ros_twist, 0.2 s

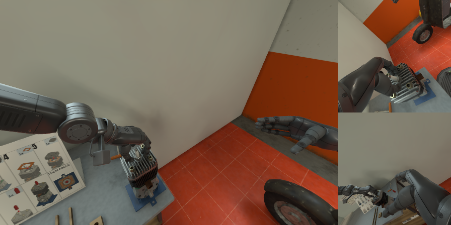R 279 -353 371, 0 98 -17, 100 -2 -6, 96, tips 15 -12 123, 21 106 124, 4 106 125, -13 107 122, -28 104 102. L 349 52 255, 0 0 -100, -45 89 0, 29, tips 15 -25 124, 23 -69 126, 6 -69 125, -10 -40 66, -22 -39 59. Base. Camera 76 -15 639, 79 -12 -61, -15 -99 0

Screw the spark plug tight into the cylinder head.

right_twist: {linear: {x: -0.003, y: -0.003, z: 0.000}, angular: {x: 0.00, y: 0.00, z: 0.00}}
right_gripper: {position: 0.096}
right_thumb: {thumb_x: 0.000, thumb_y: 0.000, thumb_z: 0.000}
right_index: {index_x: 0.000, index_y: 0.000, index_z: 0.000}
right_middle: {middle_x: 0.000, middle_y: 0.000, middle_z: 0.000}
right_ring: {ring_x: 0.000, ring_y: 0.000, ring_z: 0.000}
right_little: {little_x: 0.000, little_y: 0.000, little_z: 0.000}
left_twist: {linear: {x: -0.008, y: -0.002, z: -0.001}, angular: {x: 0.02, y: -0.01, z: 0.32}}
left_gripper: {position: 0.029}
left_thumb: {thumb_x: 0.000, thumb_y: 0.000, thumb_z: 0.000}
left_index: {index_x: 0.000, index_y: 0.000, index_z: 0.000}
left_middle: {middle_x: 0.000, middle_y: 0.000, middle_z: 0.000}
left_ring: {ring_x: 0.000, ring_y: 0.000, ring_z: 0.000}
left_little: {little_x: 0.000, little_y: 0.000, little_z: 0.000}
cmd_vel: {linear: {x: 0.000, y: 0.000}, angular: {z: 0.00}}
